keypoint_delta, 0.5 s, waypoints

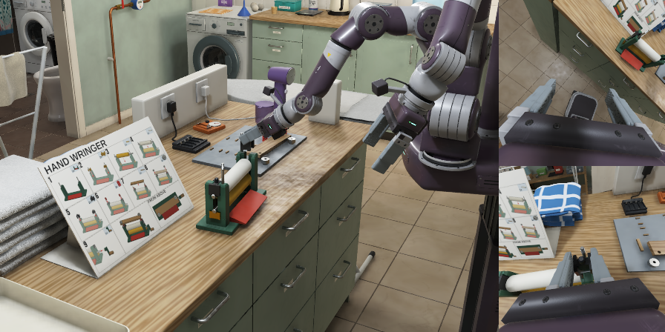R -5 641 1674, -77 57 31, 37 0 93, 33. L 262 472 1145, -47 87 14, -1 -16 99, 94. Base. Camera 836, 0 40 92, 100 0 0

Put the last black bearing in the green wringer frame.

R502508502502498509494498491 L500500500502500501500499501
